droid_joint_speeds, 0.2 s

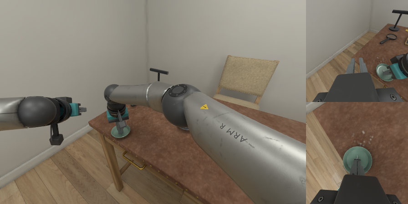R joints 88 -7 -114 40 100 -64 38, 553 58 779, 20 4 -98, 16 -99 -1, 0. L joints 110 53 -123 115 33 -52 90, 554 196 919, 83 -1 -56, -1 -100 0, 13. Torso joints 145. Camera 98 -16 1216, 83 -15 -53, -18 -98 0

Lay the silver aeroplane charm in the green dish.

[-0.01, 0.00, 0.00, 0.00, -0.01, 0.01, 0.00, 1.00, 0.00, 0.00, 0.00, 0.00, 0.00, 0.00, 0.00, 0.84, 0.000]
